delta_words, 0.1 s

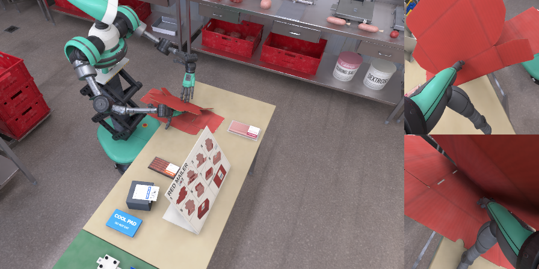R -163 1324 1226, 4 100 3, 50 -5 86, 96, tips 14 -37 105, 21 129 107, 2 129 108, -13 131 104, -31 124 85. L -77 1252 1441, 11 95 29, 28 -31 91, 96, tips 22 31 114, 27 -144 96, 3 -148 109, -18 -145 97, -38 -123 85. Base. Camera 2119, 1 77 64, 100 -1 0

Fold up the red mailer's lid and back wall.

R left 1 down 19 tipnear 1 tipleft 2t500505504i500501500m501490507r500499499l500501499 L left 1 down 15 near 5 tipaway 4 cw 1t500500500i500500500m499494493r500500500 B500500500
